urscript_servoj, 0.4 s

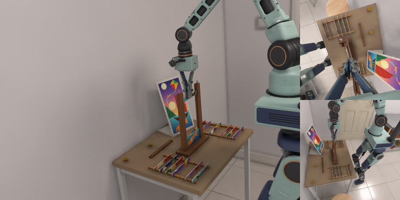R joints 27 25 34 116 -20 44 -71, 458 14 280, 1 0 -100, 100 1 1, 1. Torso joints 419. Base. Camera -227 1105 703, 61 -72 -32, -78 -61 -12
servoj([0.4686, 0.4424, 0.5971, 2.0222, -0.3506, 0.7696, -1.2390])
rq_move(253)
set_torso([0.419])
set_base([0.000, 0.000, 0.0000])

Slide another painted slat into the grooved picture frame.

servoj([0.3358, 0.6188, 0.4401, 2.0786, -0.5282, 0.5144, -1.0850])
rq_move(255)
